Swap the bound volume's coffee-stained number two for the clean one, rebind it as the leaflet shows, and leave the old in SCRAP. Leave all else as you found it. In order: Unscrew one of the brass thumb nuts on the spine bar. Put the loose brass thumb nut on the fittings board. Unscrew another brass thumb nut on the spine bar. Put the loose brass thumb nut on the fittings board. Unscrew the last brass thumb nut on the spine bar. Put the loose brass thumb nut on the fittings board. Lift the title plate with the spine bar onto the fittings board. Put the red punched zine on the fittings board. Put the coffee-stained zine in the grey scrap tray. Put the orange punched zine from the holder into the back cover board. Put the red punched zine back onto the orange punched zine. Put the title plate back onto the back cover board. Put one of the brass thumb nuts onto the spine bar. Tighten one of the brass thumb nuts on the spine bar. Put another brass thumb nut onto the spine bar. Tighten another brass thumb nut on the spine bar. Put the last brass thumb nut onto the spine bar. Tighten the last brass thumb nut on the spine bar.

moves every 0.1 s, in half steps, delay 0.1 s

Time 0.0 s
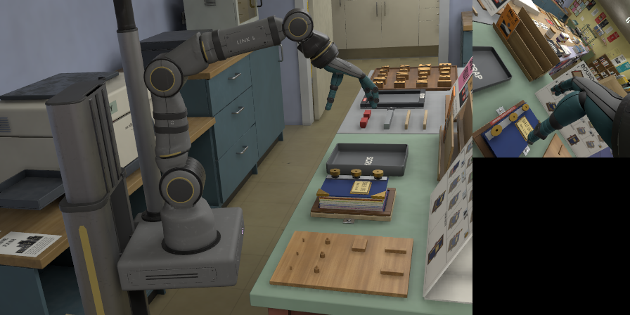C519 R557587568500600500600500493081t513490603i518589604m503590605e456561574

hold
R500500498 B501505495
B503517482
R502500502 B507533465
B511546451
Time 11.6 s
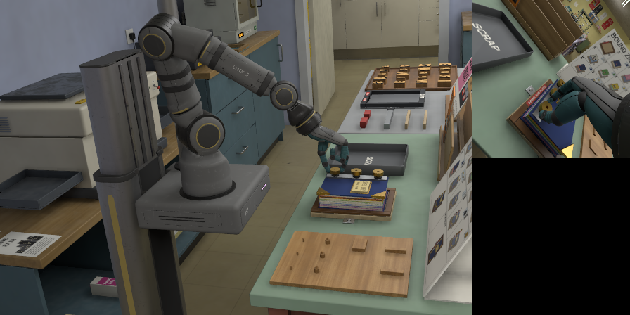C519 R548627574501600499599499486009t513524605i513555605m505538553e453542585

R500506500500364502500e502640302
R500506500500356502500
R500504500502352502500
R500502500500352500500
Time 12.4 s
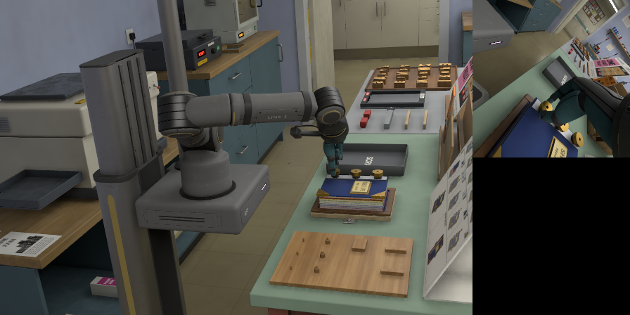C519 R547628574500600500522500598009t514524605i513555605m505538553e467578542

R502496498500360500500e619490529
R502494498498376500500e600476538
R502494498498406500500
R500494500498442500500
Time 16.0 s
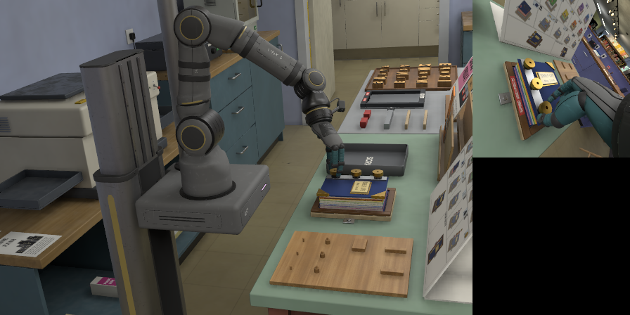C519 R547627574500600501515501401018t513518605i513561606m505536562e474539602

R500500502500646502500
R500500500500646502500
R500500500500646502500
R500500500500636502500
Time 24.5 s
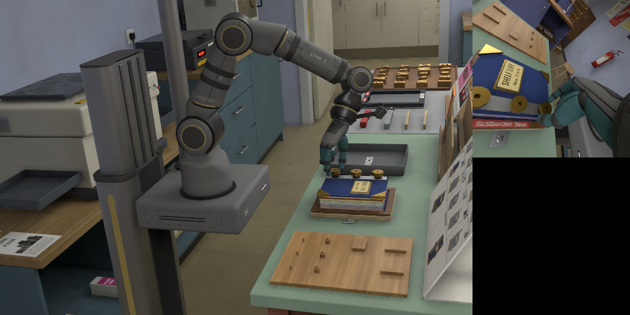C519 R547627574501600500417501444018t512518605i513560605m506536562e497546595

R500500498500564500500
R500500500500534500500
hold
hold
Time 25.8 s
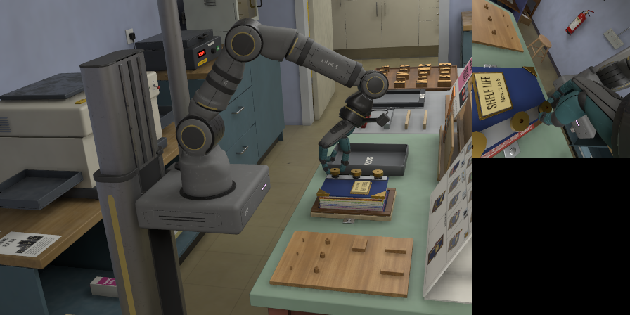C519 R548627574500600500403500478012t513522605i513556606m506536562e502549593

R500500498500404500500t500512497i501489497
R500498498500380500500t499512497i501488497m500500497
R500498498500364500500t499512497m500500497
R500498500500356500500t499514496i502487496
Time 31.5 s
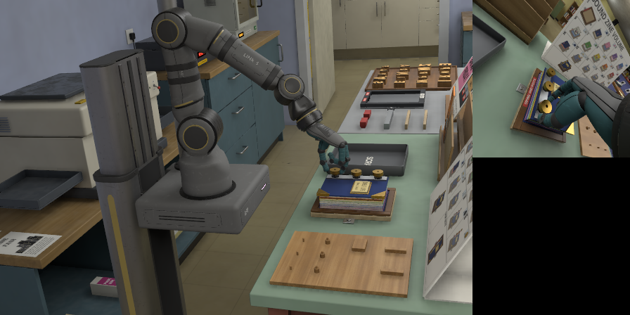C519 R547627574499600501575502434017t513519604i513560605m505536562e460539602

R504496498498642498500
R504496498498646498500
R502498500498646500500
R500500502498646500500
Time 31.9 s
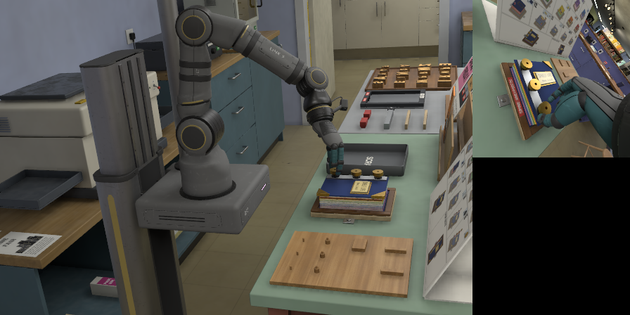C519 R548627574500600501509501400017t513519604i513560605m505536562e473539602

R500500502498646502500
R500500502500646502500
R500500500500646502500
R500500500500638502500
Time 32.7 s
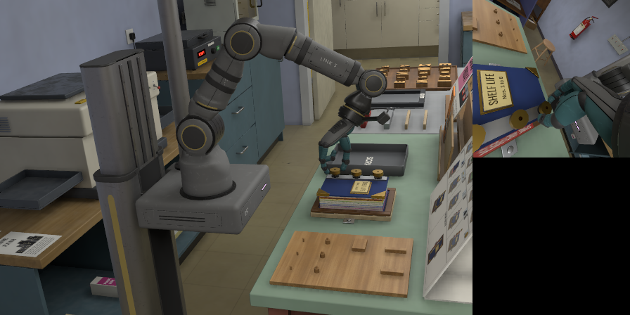C519 R548627574500600500403500478017t513519604i513560605m505536562e501548594

hold
hold
hold
Rt500501500i500499500
R500500500500498500500t500505500i500496500
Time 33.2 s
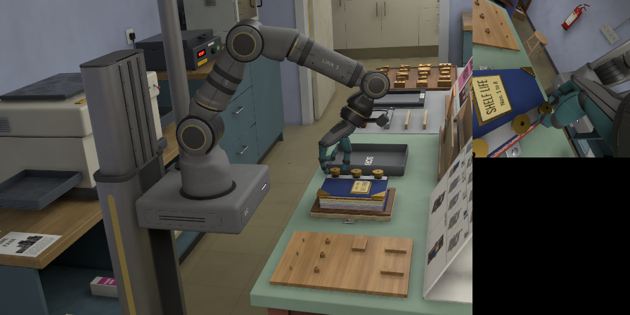C519 R548627574500600500401500486017t513519604i513560605m505536562e503549593

R500500500500496500500
R500500500500492500500t500504500i500496500
R500500500500486500500t500504500i500496500
R500498500500478500500t500499500i500496500
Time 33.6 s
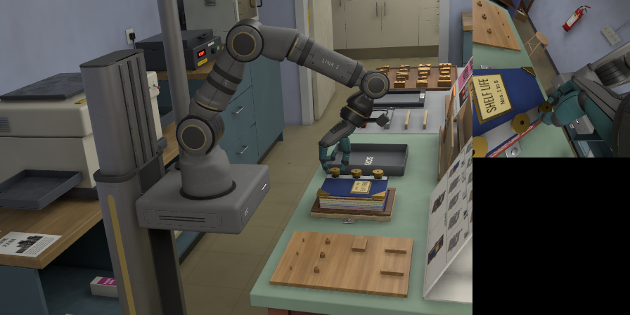C519 R548627574500600500401500484012t513522604i513557605m505536562e502549593

R500498500500458500500t500501500i500499500
R500498500500434500500t500506498i501495498m500500499
R500500498500404500500t500512497i501490497m500500497
R500500498500380500500t500514496i502487496
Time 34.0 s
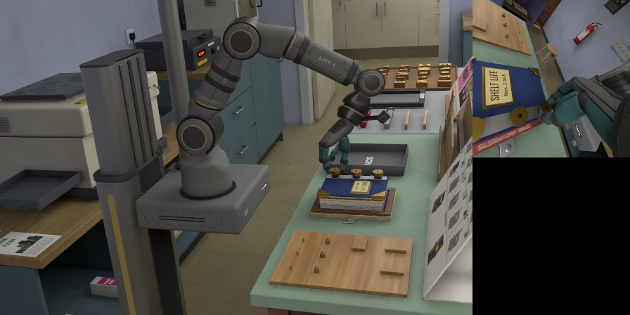C519 R548627574500600500408500461010t513523604i513556605m505537562e501548594

R500498498500362500500m500500497
R500498500500356500500m500500497
R500498500500352500500
R500498500500352500500m500500497
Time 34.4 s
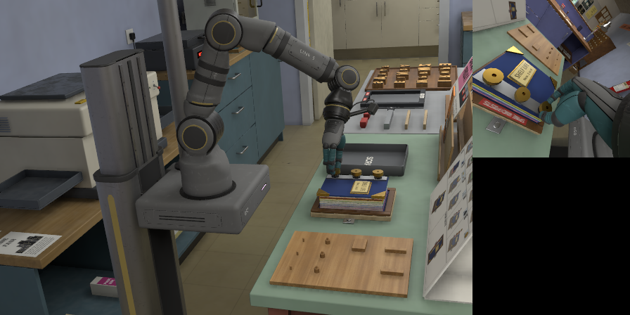C519 R548627574500600500457501410009t513524604i513555605m505537558e490542598

R500498500498352500500
R498498500498354500500
R498498500498356500500t502513496m500500498
R498498500500358500500
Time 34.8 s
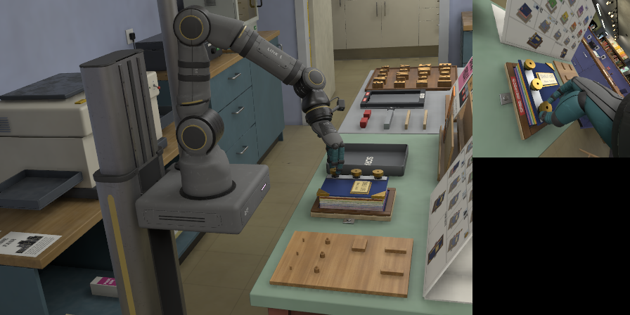C519 R548627574500600500535500406009t513524604i513555605m505537556e472539602

R500498500500370500500
R502498498500386498500t500511497m500501498
R502496498500398496500
R502496496500402498500
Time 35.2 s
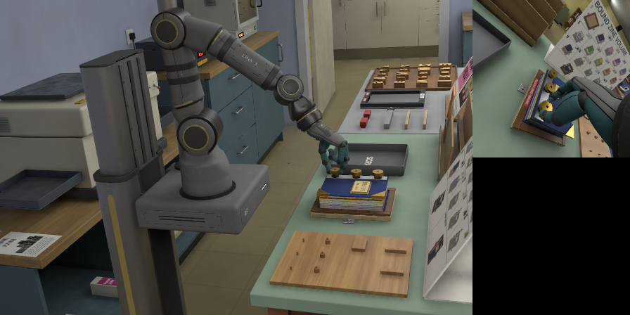C519 R547627574499600500587501450009t514525604i513556605m505537553e459539602

R502498496500402498500e472518399
R502498498500398500500e485524391
R502498498500386500500
R502498500500370500500
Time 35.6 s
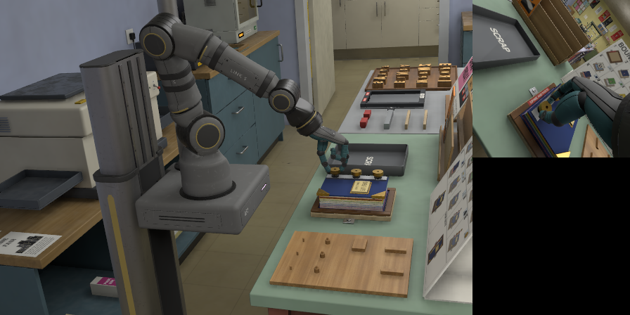C519 R547626574500600500600500500010t513525604i513556605m505538553e455541588

R500500500500358500500
R500504500502352500500
R498504500500352500500
R498504500500352500500
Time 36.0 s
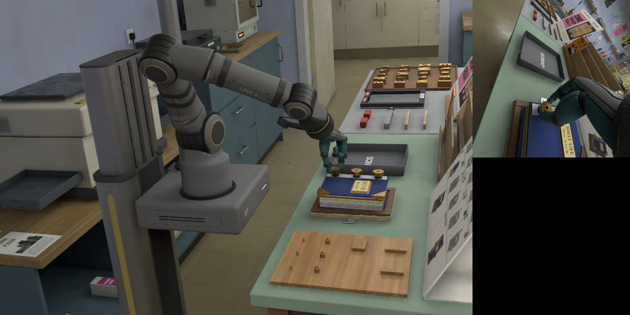C519 R548626574500600500573500568010t513524604i513555605m505538553e456551566

R500502500500352500500
R500502498500352502500
R502500498498352502500
R500498498498354500500
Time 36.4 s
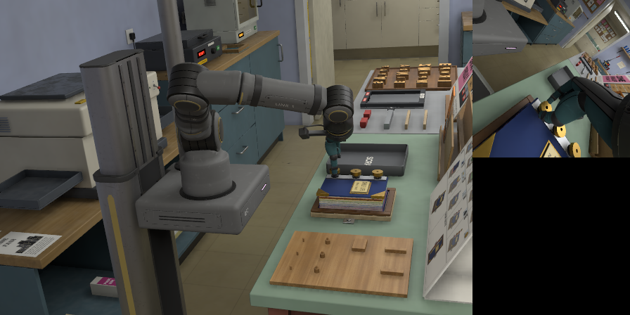C519 R547627574501600501502499600010t513524604i513555605m505538553e471564550

R500498500498368500500
R500498500498388500500
R502498498498424500500
R502496498498458500500
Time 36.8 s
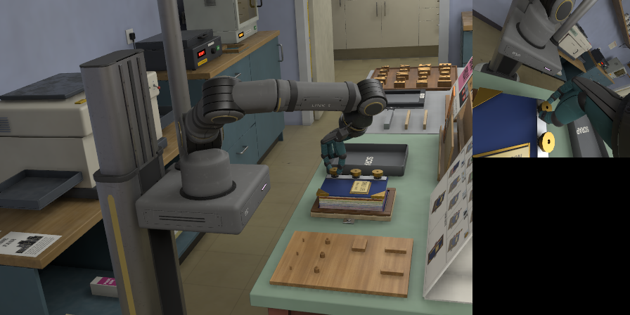C519 R547627574500600501437500578010t513524604i513555605m505538553e488572548

hold
hold
hold
R500498500
hold
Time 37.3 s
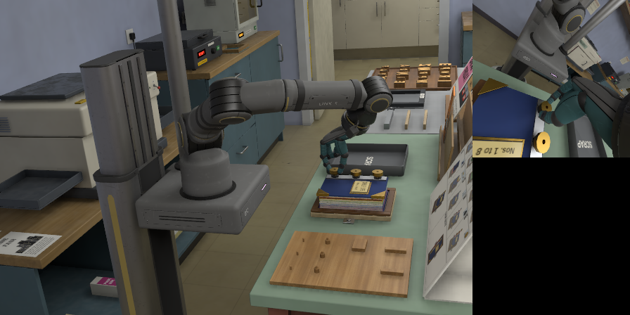C519 R548627574500600500428500570010t513524604i513555605m505538553e491573549

hold
R500498500500516500500t500510497i501490497e490490502
R500498500500534500500t500504499i500496499
R500498498500560500500t500499500i500501500
R500498498500582500500
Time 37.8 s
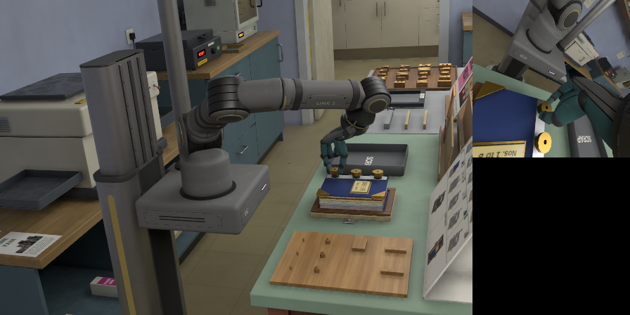C519 R548627574500600500435500576011t513523604i513555605m505538553e490572549

R498498498500606500500t501498500i500502500
R498498500500624500500t501498500i500502500
R500500500502638500500t500497500i500502500e387444523
R500498500502644500500t500498500i500502500
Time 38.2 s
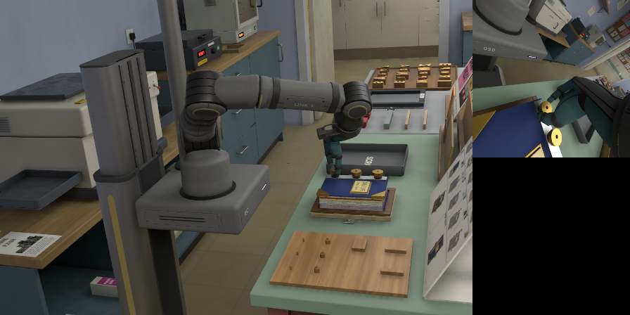C519 R547627574500600499486501599014t513521604i513558605m505538553e479568548

R500500498502646500500t500498500i500501500m500499503
R500500498502646498500i500501500m500500505
R500500498502646498500t500499500m500500505
R500500500500646498500m500500505
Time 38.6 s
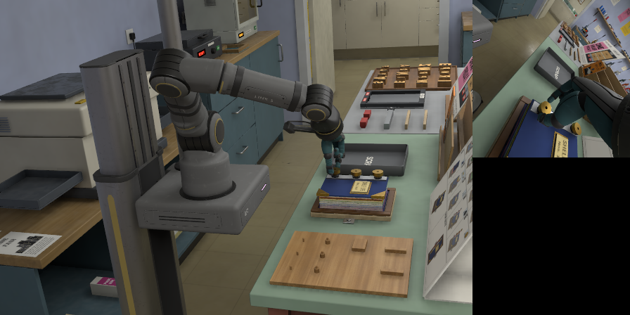C519 R548626574500600499560500580017t513519604i513560605m505537556e462557556

R500500500500644500500m500500505
R500504498500640500500m500500502e487432660
R498508498502628500500m500500502e504452644
R498508498502614498500e513468625
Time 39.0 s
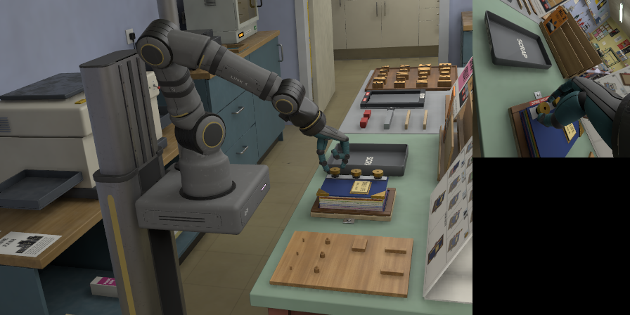C519 R548625574500600499599501515017t513519604i513560605m505537560e454544579

R500506500502604498500e521478609
R502504502502600498500m500500501
R502504500502602500500
R502504500500606500500
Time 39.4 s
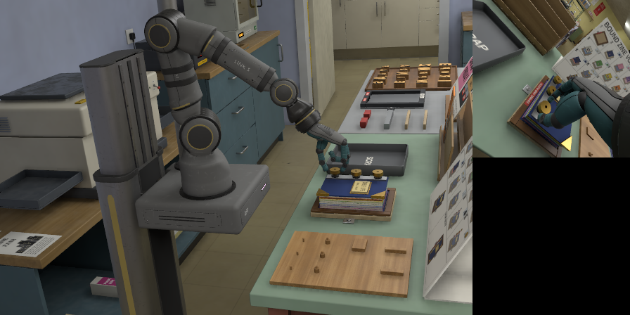C519 R547626574500600500591500459017t513519604i513560605m505537562e456540598

R504500498500618500500
R504498498498630498500
R504496498498640498500
R504498500496644498500
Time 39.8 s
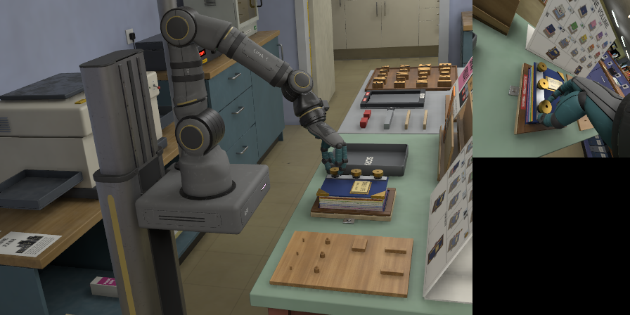C519 R547627574499600501550502413017t513519604i513560605m505537562e465539605

R502498500498646498500
R502500500498646500500
R500500500498646500500
R500500500500646502500
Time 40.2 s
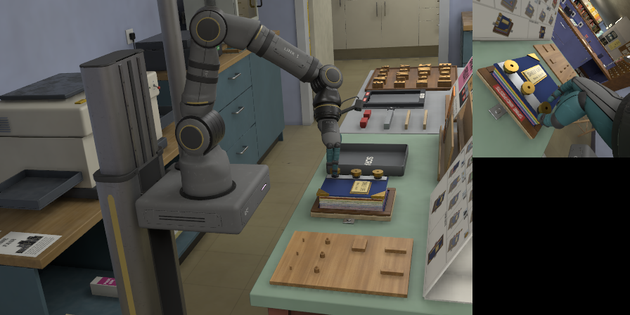C519 R548627574501600501474501404017t513519604i513560605m505537562e481540600

R500500500500646502500
R500500500500642502500
R500500500500626502500
R500500500500604502500
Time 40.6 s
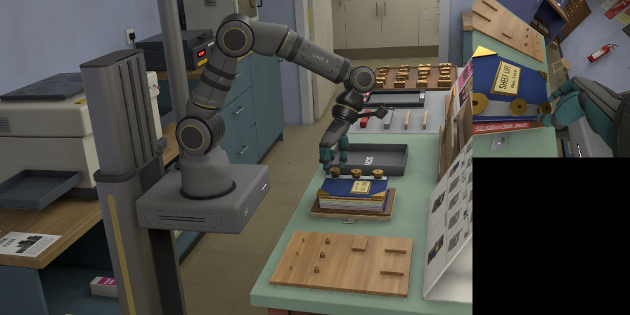C519 R548627574501600500413501450017t513519604i513560605m505537562e496546594

R500500500500568502500
hold
R500500498500514500500
hold
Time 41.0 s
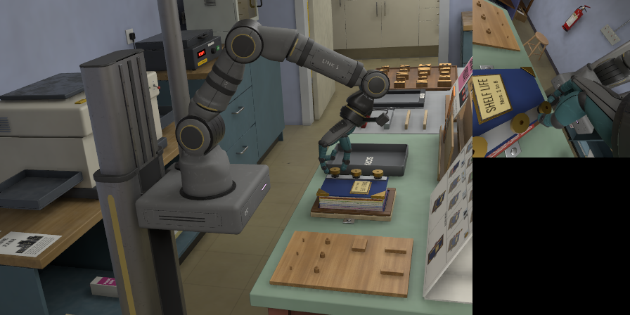C519 R548627574500600500401500486017t513519604i513560605m505537562e502549591

hold
hold
R500498500500498500500t500503500i500497500
Rt500504500i500496500
R500500500500494500500i500495500
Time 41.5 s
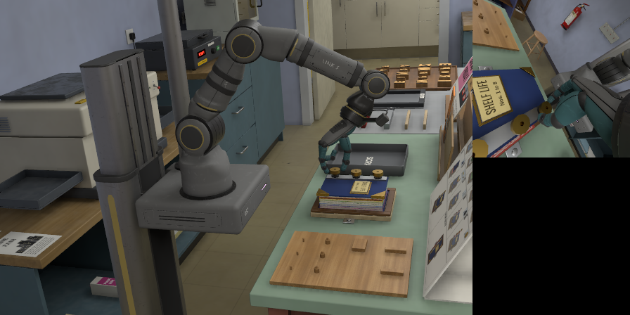C519 R547627574500600500401500486015t513520604i513559605m505537562e502549590

R500500498500492500500t500504500i500495500
R500500498500486500500t499500500i500499500
R500500498500478500500t500505499i501495499
R500500500502458500500t500510497i501490497m500500497
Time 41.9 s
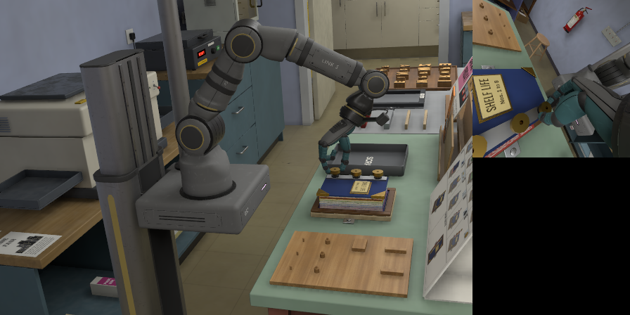C519 R547627574500600500402500482013t513521605i513557606m505537562e502549591

R500500500500434500500t500509498i501491498
R500500500500404500500t500505499i501496499
R500500500500380500500t499505499i501495499m500500497
R500498500500364500500t499507498i501494498
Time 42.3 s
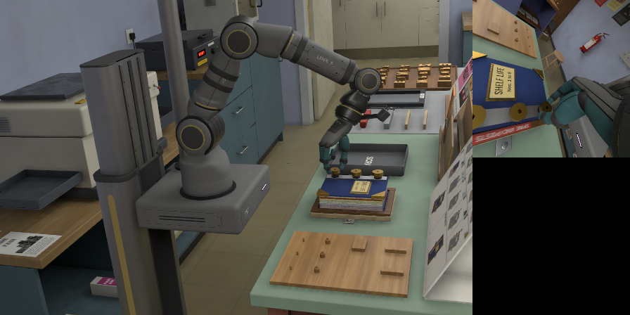C519 R548627574500600500415500448011t514523604i513555605m505537559e499547593

R500498500500356500500t499508498i501492498m500500497
R500498500500354500500t499509498i501491498
R498498500500354500500t499510497i501490497m500500498
R498498500498354500500t499511497i501489496m500500498
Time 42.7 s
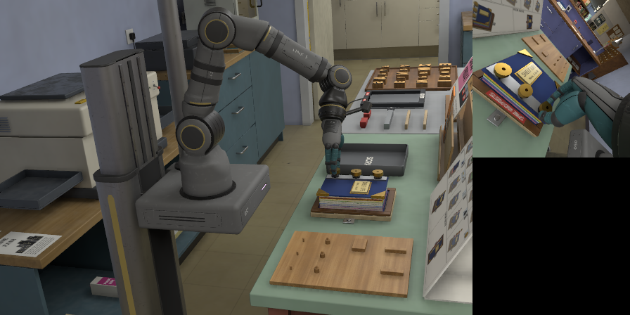C519 R548627574500600501475501403010t514523604i513555605m505537556e486541598

R498498500498354500500m500500498
R498498500500354500500t500513497i502487497m500500498
R498498500500358500500i502487497m500501498
R498498498500370498500
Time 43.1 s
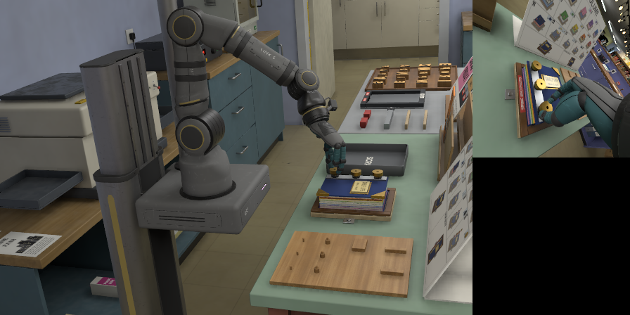C519 R547627574499600501551501414009t514525604i513555605m506537554e468539604

R500498496500386496500t499511497
R500498496500398496500
R502498496500404498500
R502498496500406498500t498510497i503485495
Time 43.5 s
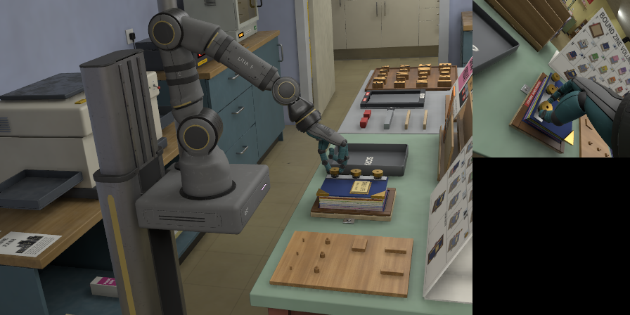C519 R547627575500600500592500461009t514525604i512556606m506538552e458539601

R502498496500406500500e483522393
R502498496500394500500
R502498498500378500500
R502500498502364500500
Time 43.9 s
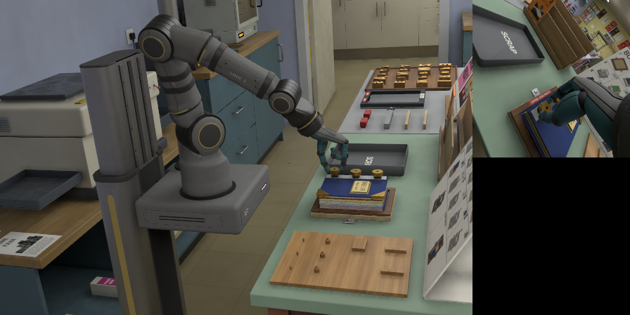C519 R547626574500600499599500512010t513524604i514554605m506538552e454542585

R500504498502356500500
R498506498500354500500t500513496i501487496
R498506498500352500500
R500504498500352500500
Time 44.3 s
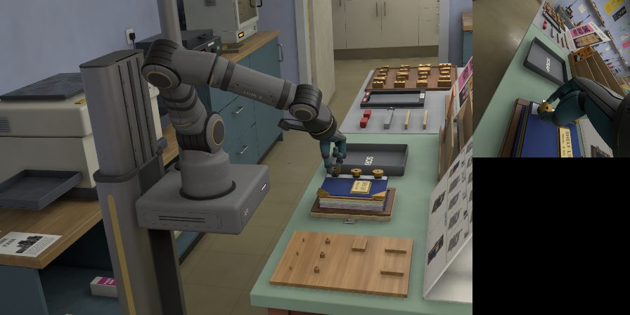C519 R547626574501600500563499577010t513524604i513554605m506538552e458553562

R500502498498354502500
R502500498498354502500
R502500498498356500500
R502500498498368500500
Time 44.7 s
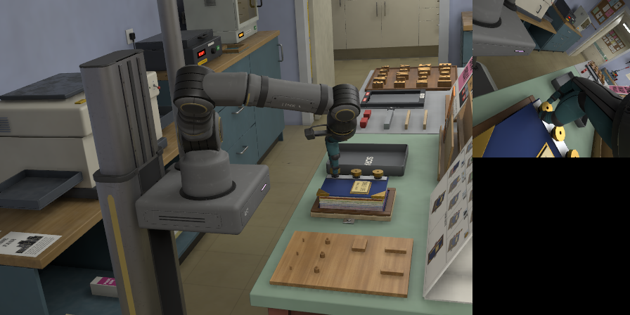C519 R547627574500600500489500599010t513524604i513554605m506538552e474565549

R502498500498386500500
R500494500498416502500
R500490500498444502500
R500490500498470500500
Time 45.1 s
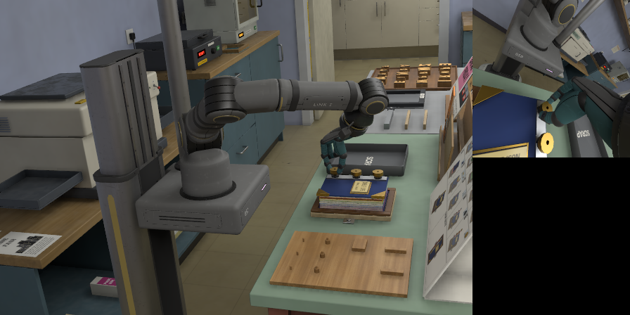C519 R547627574500600501435500576010t513524604i513554605m506538552e489572548

hold
hold
hold
hold
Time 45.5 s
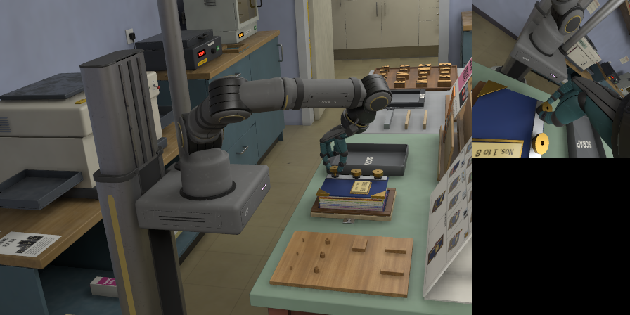C519 R547626574500600500429500570010t512524604i513554605m506538552e491573549

R502498498500500500500
hold
R500494500500508500500
R500484500500530500500
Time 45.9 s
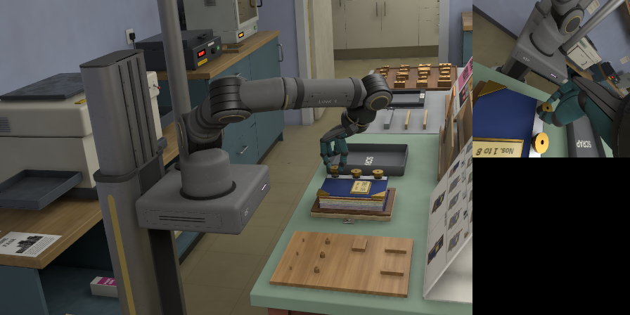C519 R548626574500600500429500570010t512524604i513554605m506538552e491573549

R500476500500560500500
R500478498500594500500e430464499
R500486498500622500500e406454504
R500494498502638500500e387444515
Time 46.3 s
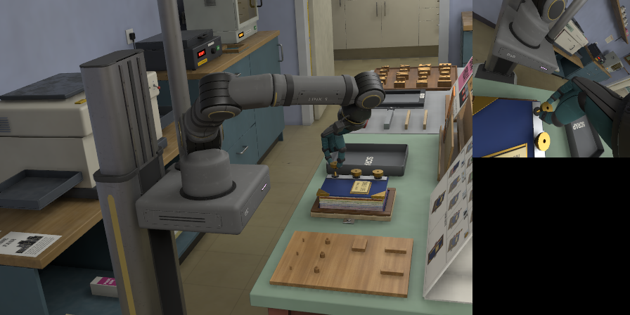C519 R548623574500600499455501589010t512524604i513554605m506538552e486570549

R500496500502646500500
R500496500502648500500
R500498500502648500500
R500498498502648498500
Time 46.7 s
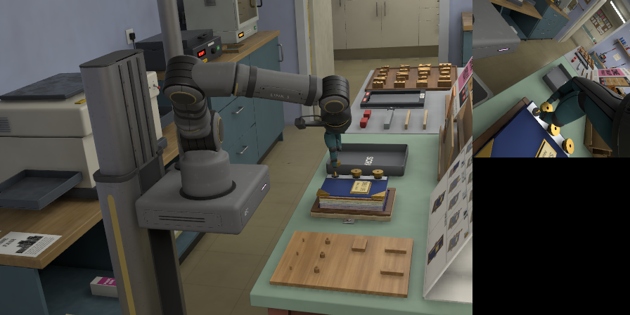C519 R548622574500600499530501595010t512524604i513554605m506538552e469561553

R500498498502648498500t502513497
R500500498500648498500
R498502498500644500500
R498506498500632500500
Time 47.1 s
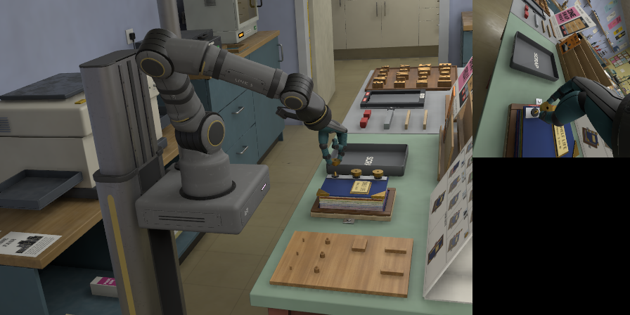C519 R548621574501600499589500545010t513524604i513554605m506538552e454548570

R498506498502622500500
R500506500502614500500
R500504500502610500500
R502504500502610500500
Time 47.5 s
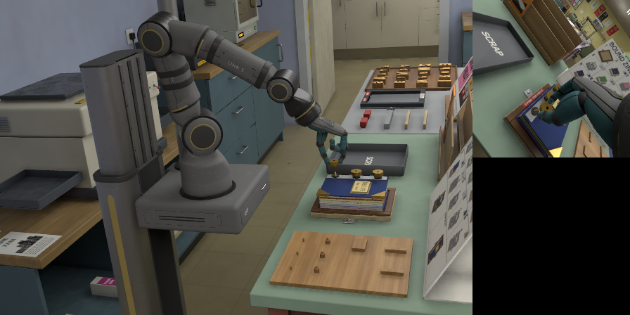C519 R547621574500600499598500480010t513524605i513554605m506538552e453541594

R502502500500616500500
R502502500500624498500
R502498498498634498500
R504496498498640498500
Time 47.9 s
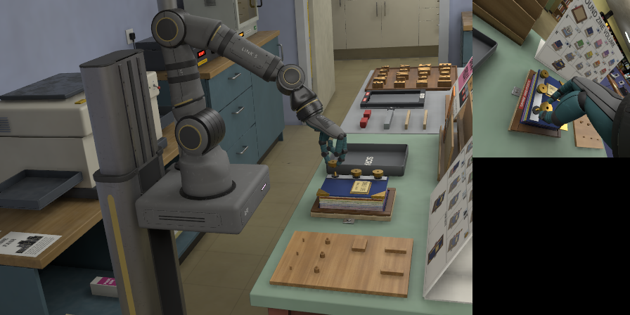C519 R547622574498600501568502426010t513524605i513554605m506538552e459539608

R506494496498644498500
R504494496498646498500
R493496480498640498500
R478498455498628500500
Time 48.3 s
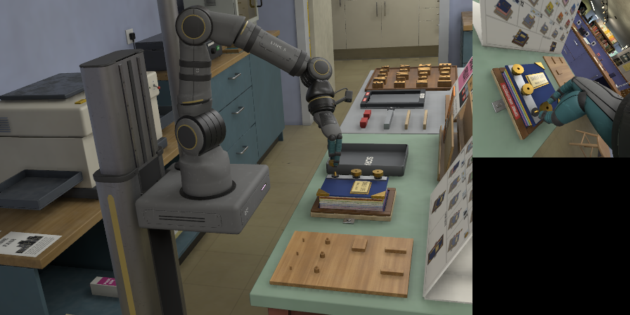C519 R547621574500600501498501400010t513524605i513554605m506538552e473539604

R459498422498600502500
R445500394498566502500
R435500375500540502500
R432500367500526500500
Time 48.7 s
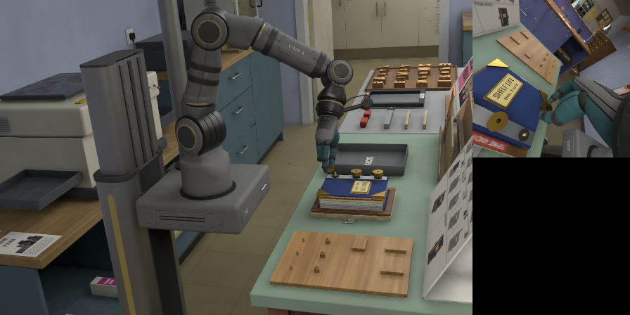C519 R542621562500600500448500415010t513524605i513554605m506538552e483541595

R430500365500520500500
R432498365500518500500
R430500365500518500500
R432504363498520500500
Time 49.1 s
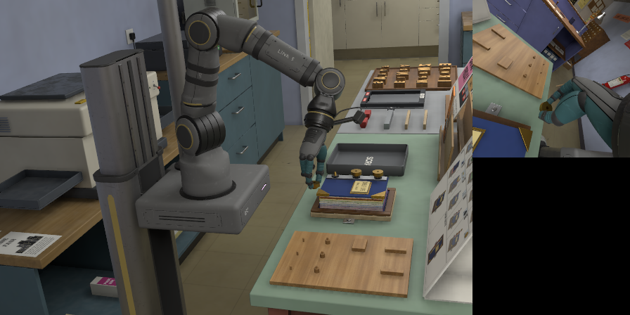C519 R531621541500600501438501422010t513524605i513554605m506538552e481540593

R432516365498522500500
R434532369498524500500
R437550377498526500500
R443564387498526500500
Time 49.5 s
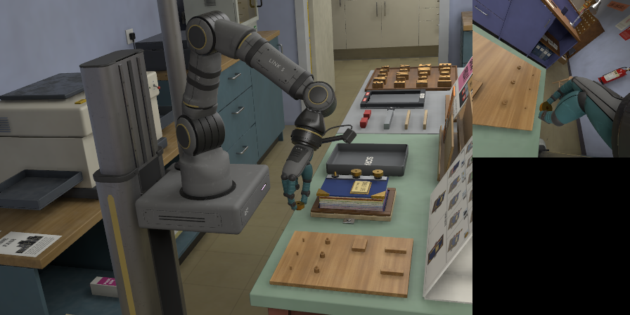C519 R520624520500600500429501430010t513524605i513554605m506538552e482542586

R456570412500524500500
R471570441500518500500
R485560467500512500500
R493546486
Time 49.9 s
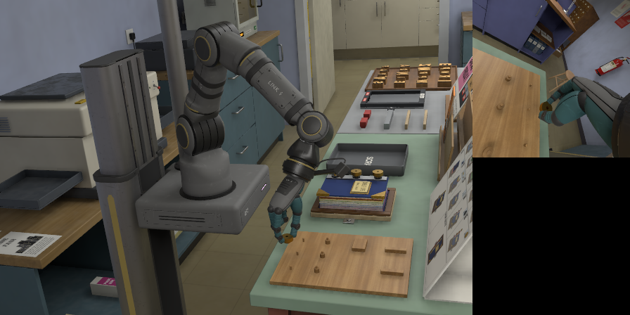C519 R513635507500600501421501439010t513524605i513554605m506538552e486547575

R498528496
hold
R502506500498500500500
hold
